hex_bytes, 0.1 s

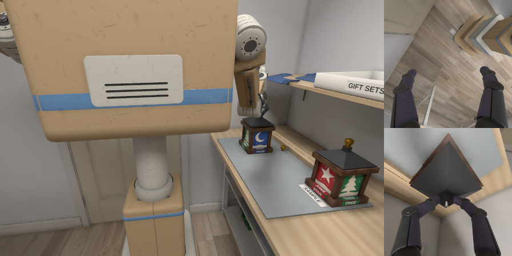R 366 320 1040, 19 94 28, -80 -2 60, 20, tips 0 -22 145, 0 15 146. L -493 135 752, 0 100 -1, 78 -1 -62, 126, tips 0 75 146, 0 -74 147. Base. Camera 543, 0 36 93, 100 1 0

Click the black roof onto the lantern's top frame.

804805813800800800F53800800800800800800800800800800800800000800800800800800800800800800
